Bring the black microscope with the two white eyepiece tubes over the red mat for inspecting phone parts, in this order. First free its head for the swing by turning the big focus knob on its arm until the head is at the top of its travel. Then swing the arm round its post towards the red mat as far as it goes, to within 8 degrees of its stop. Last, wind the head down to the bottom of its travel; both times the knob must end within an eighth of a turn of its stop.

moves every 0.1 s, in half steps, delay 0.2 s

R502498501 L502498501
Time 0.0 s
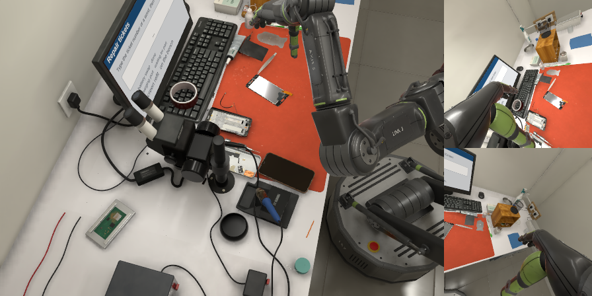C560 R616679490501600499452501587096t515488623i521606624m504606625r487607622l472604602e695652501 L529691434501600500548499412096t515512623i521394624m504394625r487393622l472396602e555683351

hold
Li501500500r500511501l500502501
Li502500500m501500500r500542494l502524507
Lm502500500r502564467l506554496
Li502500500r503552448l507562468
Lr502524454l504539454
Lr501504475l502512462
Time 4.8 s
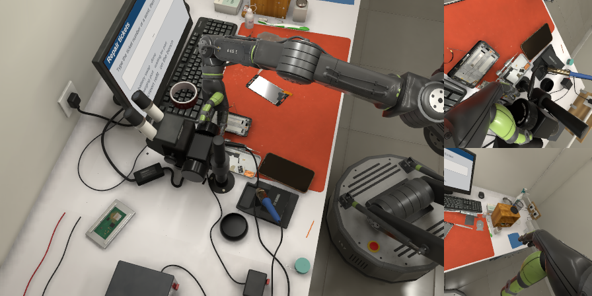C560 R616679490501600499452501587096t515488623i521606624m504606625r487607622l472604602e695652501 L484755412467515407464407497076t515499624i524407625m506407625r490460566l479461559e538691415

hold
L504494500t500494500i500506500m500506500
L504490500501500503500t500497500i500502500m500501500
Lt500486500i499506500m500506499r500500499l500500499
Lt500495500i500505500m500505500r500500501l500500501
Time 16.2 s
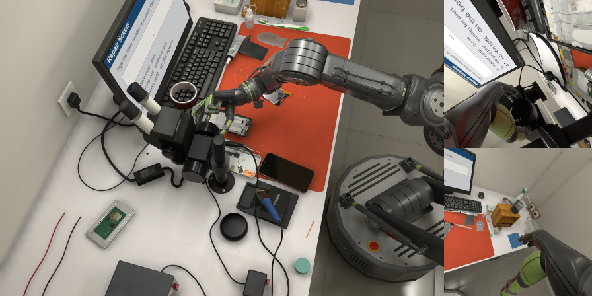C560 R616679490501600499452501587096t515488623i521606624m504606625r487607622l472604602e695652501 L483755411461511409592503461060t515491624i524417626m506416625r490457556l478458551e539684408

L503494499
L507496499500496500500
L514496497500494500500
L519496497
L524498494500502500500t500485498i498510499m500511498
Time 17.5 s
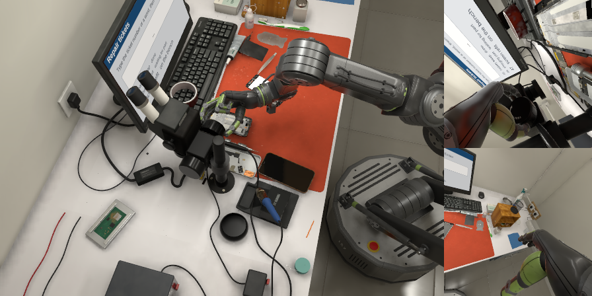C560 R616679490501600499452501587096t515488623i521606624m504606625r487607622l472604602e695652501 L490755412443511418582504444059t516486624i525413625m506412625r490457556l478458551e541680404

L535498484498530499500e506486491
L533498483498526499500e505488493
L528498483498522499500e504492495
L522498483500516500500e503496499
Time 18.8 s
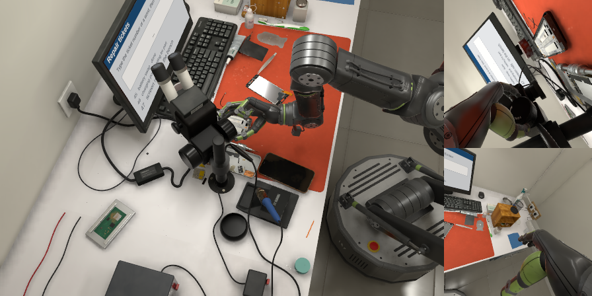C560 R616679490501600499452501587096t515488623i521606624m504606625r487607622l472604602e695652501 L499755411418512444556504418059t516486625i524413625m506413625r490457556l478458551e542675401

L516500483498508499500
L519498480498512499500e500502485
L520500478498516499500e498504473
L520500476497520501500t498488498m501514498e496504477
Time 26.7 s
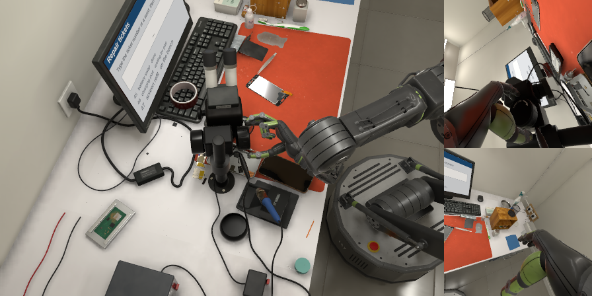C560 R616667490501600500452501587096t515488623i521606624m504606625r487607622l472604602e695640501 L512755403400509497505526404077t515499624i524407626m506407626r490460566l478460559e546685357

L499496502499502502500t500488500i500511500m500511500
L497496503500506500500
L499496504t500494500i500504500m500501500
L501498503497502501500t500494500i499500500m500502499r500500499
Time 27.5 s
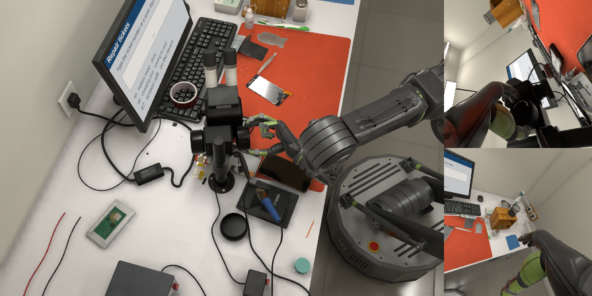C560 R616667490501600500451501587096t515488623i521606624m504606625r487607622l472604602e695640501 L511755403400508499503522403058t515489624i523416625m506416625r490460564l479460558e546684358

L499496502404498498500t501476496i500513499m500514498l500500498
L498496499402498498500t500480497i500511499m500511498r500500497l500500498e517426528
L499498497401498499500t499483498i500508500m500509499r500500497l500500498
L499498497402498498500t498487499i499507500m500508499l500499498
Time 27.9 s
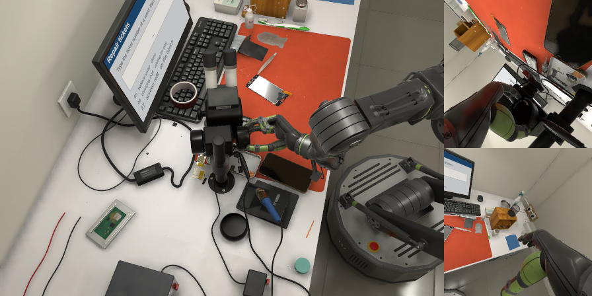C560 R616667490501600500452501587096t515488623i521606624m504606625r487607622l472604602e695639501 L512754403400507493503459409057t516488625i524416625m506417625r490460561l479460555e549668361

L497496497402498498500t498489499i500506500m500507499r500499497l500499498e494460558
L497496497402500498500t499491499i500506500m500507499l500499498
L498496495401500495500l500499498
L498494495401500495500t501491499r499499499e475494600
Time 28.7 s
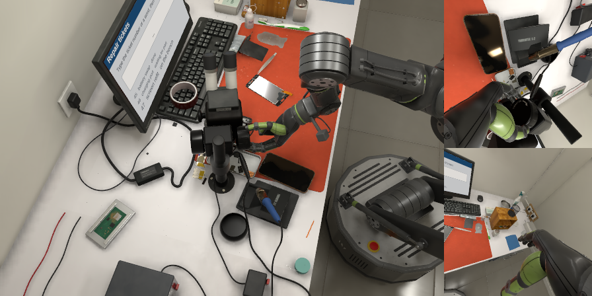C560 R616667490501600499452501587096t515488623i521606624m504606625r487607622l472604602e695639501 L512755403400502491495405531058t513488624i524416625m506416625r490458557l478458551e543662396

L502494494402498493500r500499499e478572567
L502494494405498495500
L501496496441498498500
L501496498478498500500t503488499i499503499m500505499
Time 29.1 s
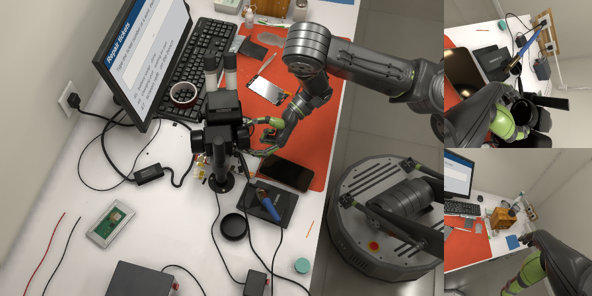C560 R616667490501600500452501587096t515488623i521606624m504606625r487607622l472604602e695639501 L512755402400502490491449586057t514490624i524418626m506418625r490457556l478458551e539675413

L501494496t501489499
Li499503500
Lt501492500i500502500m501503500
L501496498499502502500t501497500i500501500m500501500
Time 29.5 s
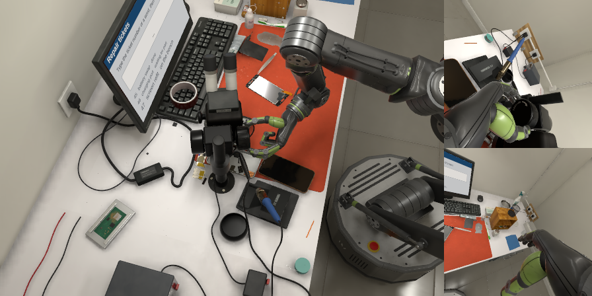C560 R616667490501600499452501587096t515488623i521606624m504606625r487607622l472604602e695639501 L512755402401501490490457590057t515490624i523418625m505418625r490457556l478458551e539677416

L498496499t501501500i500499500m500499500
L499494497502502501500t500503500i500497500m500497500
L501494498510502502500t500505500i500495500m500495500
L503496499546502503500t500509500i500490500m501490500r500502504l501502503
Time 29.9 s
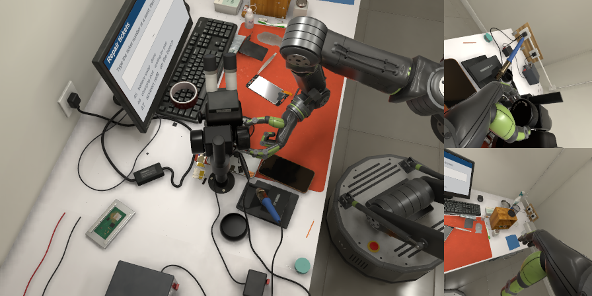C560 R616667490501600499452501587096t515488623i521606624m504606625r487607622l472604602e695639501 L512754402400501491491457590061t515492624i523416625m505416625r490457556l478458551e539676416

L503498499582502505500t500507500i500493500m501491500r500501503l500501503
L503496497598502507500t500504500m501495500r500502507l501502506
L503496497600502508500m501500500r500501504l500501503e521462373
L504498500600500508500m500501500
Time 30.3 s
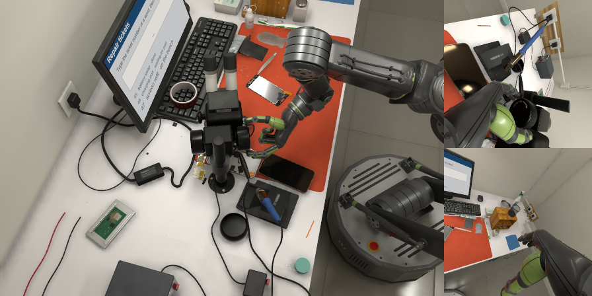C560 R616667490501600499452501587096t515488623i521606624m504606625r487607622l472604602e695639501 L512754402400501492495418556078t515499624i523408625m506406625r490459560l478460554e539669395

L503498503603500507500t500499500m500501500r500500502l500500502e537468403
L501498503603500507500r500500502
L501496498601498506500r500500502
L501496498604498505500r500500502l500500502
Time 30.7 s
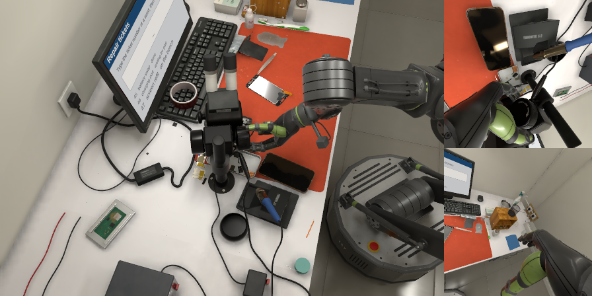C560 R616667490501600499452501587096t515488623i521606624m504606625r487607622l472604602e695640501 L512755403400502493499402482077t515499624i523407625m506407625r490460564l478460558e547662373

L503498499604498503500r500500502e520518439
L503498499604500503500
L503498499603502502500
L504498501605502501500
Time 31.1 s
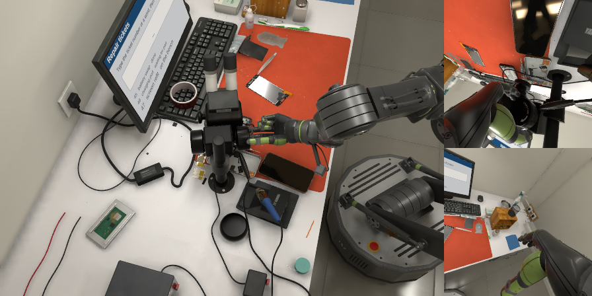C560 R616667490501600499451501587096t515488623i521606624m504606625r487607622l472604602e695640501 L512754403400505493503443418076t515499624i523407625m506407625r490460566l478460559e551666359

L504498501605502501500
L501498503604502503500
L499500502599502505500
L500498500565502504500
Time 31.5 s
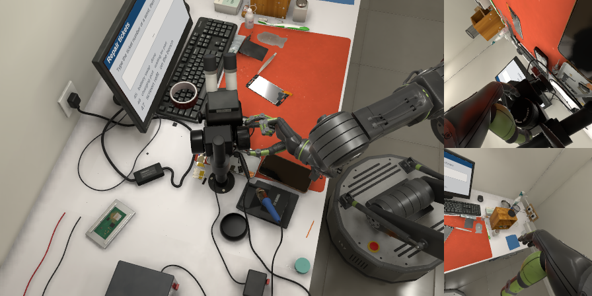C560 R616667490501600499452501587096t515488623i521606624m504606625r487607622l472604602e695640501 L512755403400509499503518402076t515499624i523407625m506407625r490460566l478460560e548682355

L502498501523500503500
L502496501
hold
Lt500495500i500505500m500505500
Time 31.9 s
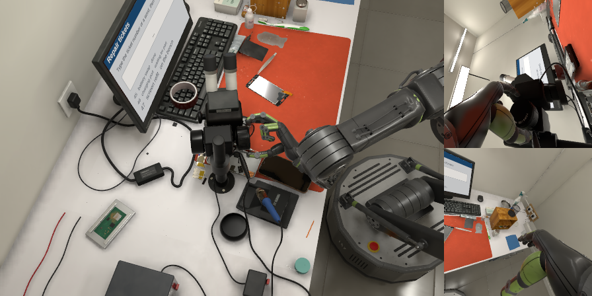C560 R616667490501600499452501587096t515488623i521606624m504606625r487607622l472604602e695640501 L512755403400507502502546411076t515499624i523407625m506407625r490460566l478460560e545691356

L499498502500498500500t500497500i500501500m500501500
L497498501500496500500t500487501i500506501m500506500r500500499l501500499
Lt500495500i500505500m500505500r500500501l501501500
Lt500496500i500504500r500500501
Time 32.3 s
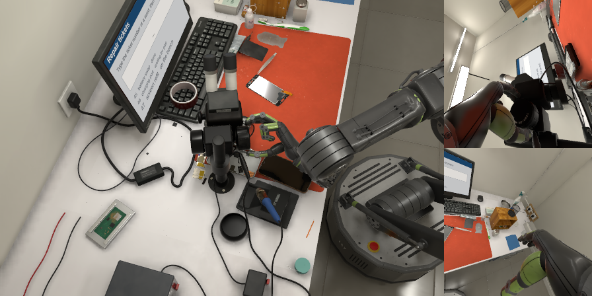C560 R616667490501600500452501587096t515488623i521606624m504606625r487607622l472604602e695640501 L511755403400507500503545411069t515494624i523410626m506410625r490460566l478460559e545691356

L501496503497500501500t500503499i500503499m500505500
L501496503491500501500i500504500m500504500
L502496501460500497500t500489500i500505500m500505500r500500498l500499499
L502498501424498496500t501476498i499509500m500509498r500500497l500500498
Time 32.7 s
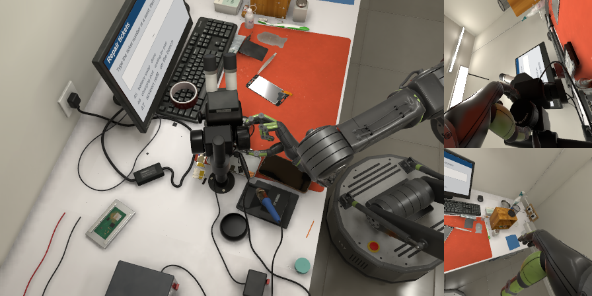C560 R616667490501600500452501587096t515488623i521606624m504606625r487607622l472604602e695640501 L511754404400507500503543410063t515494624i523416625m506416625r490460567l479461560e546690356

L501498498405498496500t501469496i499513499m500512497l501500497
L501498498402498498500t501474496i499512499r500500497l501500497e520416510
L498498499402498498500t500476497i499514499m500514498r500500497
L498498499402500498500t500480497i499512499m500513498r500500497l500500497
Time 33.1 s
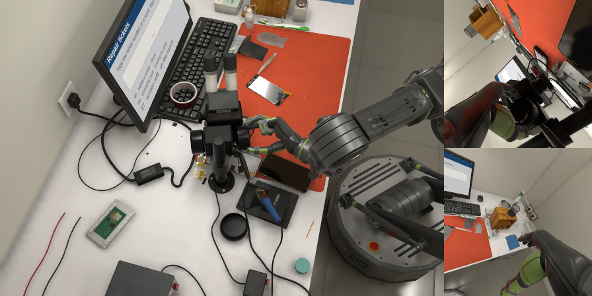C560 R616666490501600500452501587096t515488623i521606624m504606625r487607622l472604602e695639501 L512754403400507494504480402058t516489624i524416625m506416625r490460564l479461557e550674356

L499496497400500497500t499483498i499510499m500510498r500500497l500500498
L497496497400500497500t499485498i500509499m500509498r500500497l500500498e492466548
L497496497402502498500t499487499i500508500m500508499r500499497l500499498
L497496497400502497500t499489499l500499498
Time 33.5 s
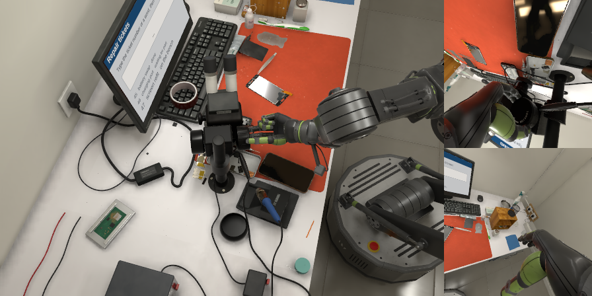C560 R616667490501600499452501587096t515488623i521606624m504606625r487607622l472604602e695639501 L512755404400504492501419441058t515489624i524415625m506416625r490460560l479461554e551664363

L497496497400502497500i499510500m500509499r500499498e467514567
L497496497400500497500l500499499
L499494497405500496500t501489499r499499499l500499499e462540569
L499494497411498497500r499499499
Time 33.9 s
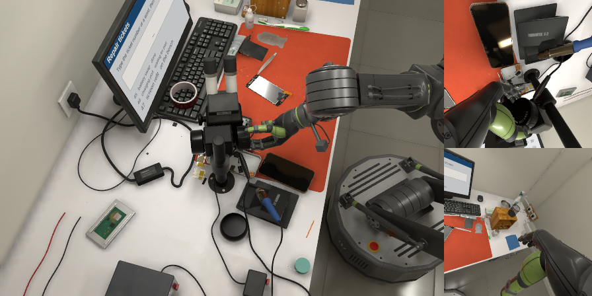C560 R616667490501600500452501587096t515488623i521606624m504606625r487607622l472604602e695639501 L512755403400503493497401512058t514489624i523416625m506416625r491459557l479460552e544666376

L498494495413498497500
L500494496411498497500
L501494498427498499500t502487499i500508499r500499499l500499499
L501494498461498502500
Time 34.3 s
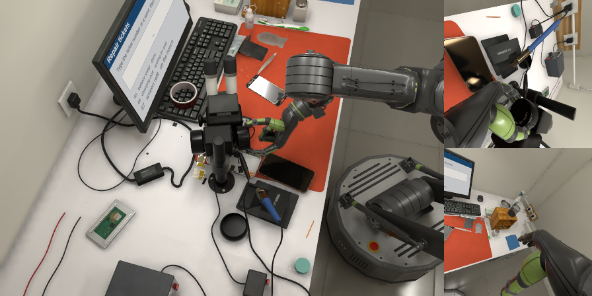C560 R616667490501600500452501587096t515488623i521606624m504606625r487607622l472604602e695639501 L512755403400503493493430571058t513490624i523417625m505417625r490458557l478459551e537675395

hold
Lt502488500i500507500m501507499r500499500
Lt503489500
Lt502494500i500503500m501504499
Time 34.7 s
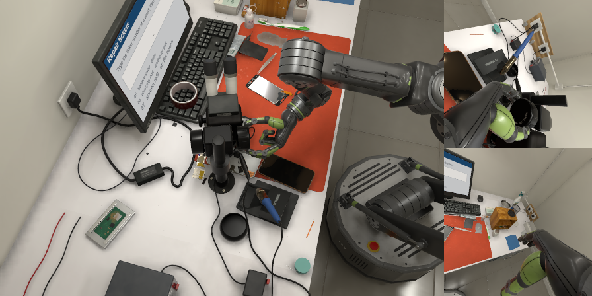C560 R616667490501600499452501587096t515488623i521606624m504606625r487607622l472604602e695639501 L512755403400502492492443582058t513490624i523417625m505417625r490458556l478458550e537677402

L503492499t501499500i500501500m500501500r500501500
L505492498t500502500i500498500m500498500
L509492499t500504500i500496500m500496500
L517494500t501510500i500491500m500492500r500501502l500501501
L529496503t502517499i500481499m500478499r500501504l500501503e503498525
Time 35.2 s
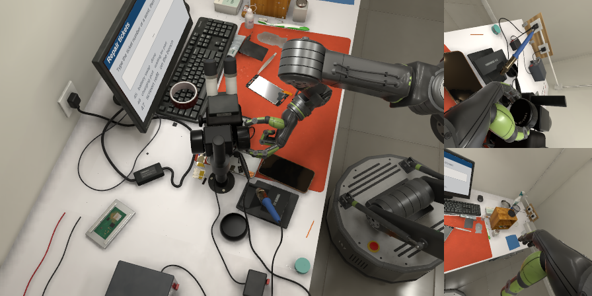C560 R616667490501600499452501587096t515488623i521606624m504606625r487607622l472604602e695639501 L512754402400501491492443582061t513491624i524416625m505415626r490458556l478458550e537677402

L543494504t502518498i500483499m501481499l501502506e505492541
L558484510m501488499r500501506l501501504e505496536
L565474515i500496499l501503504e509492538
L564466519r500500504l501502503e515478549
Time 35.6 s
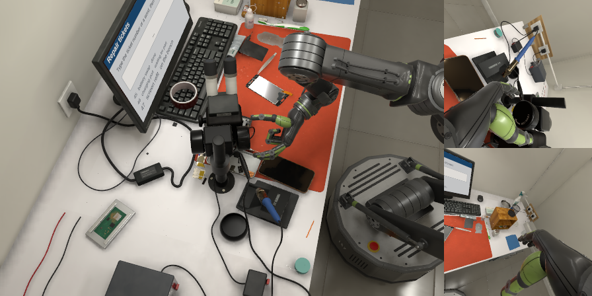C560 R616667490501600499452501587096t515488623i521606624m504606625r487607622l472604602e695639501 L519753403400501492492443582096t515509623i524397625m506394625r490459560l478460555e538676409

L553466517i500499500r500500502e515478543
L536474512r500500502e511486526
L519484506l500499501
L510492502
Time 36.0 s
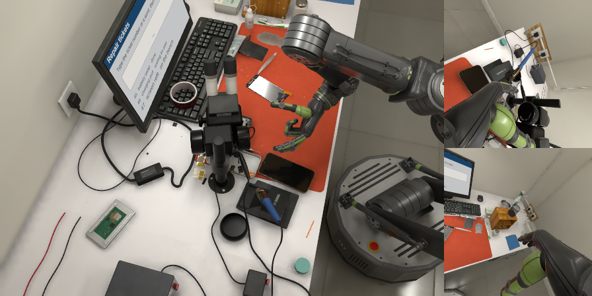C560 R616667490501600499452501587096t515488623i521606624m504606625r487607622l472604602e695639501 L531746407400501492493443582096t515512623i524394624m506394625r490460565l479462558e541673417

Lr500500501l500499501
hold
hold
hold
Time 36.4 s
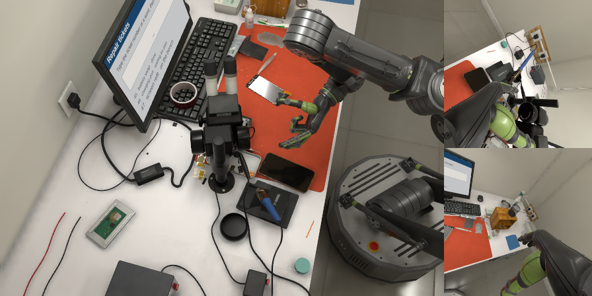C560 R616667490501600499452501587096t515488623i521606624m504606625r487607622l472604602e695639501 L533745408400501492492443582096t515512623i524394624m506394625r490460566l479461559e541673418

hold
hold
hold
hold
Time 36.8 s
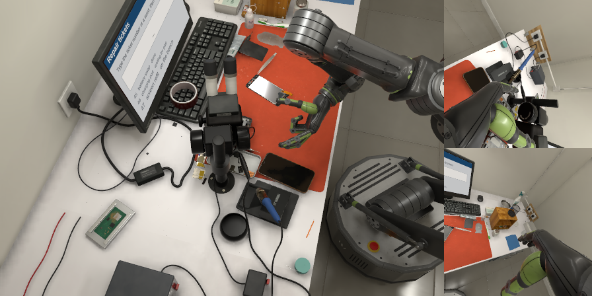C560 R616667490501600499452501587096t515488623i521606624m504606625r487607622l472604602e695639501 L533745408400501492493443582096t515512623i524394624m506394625r490460566l479461559e541673418

hold
L504498500
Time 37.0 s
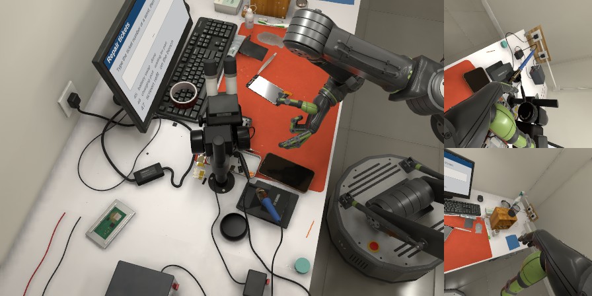C560 R616667490501600499452501587096t515488623i521606624m504606625r487607622l472604602e695639501 L533745408400501492493443582096t515512623i524394624m506394625r490460566l479461559e541673418

hold
hold
hold
hold
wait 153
done
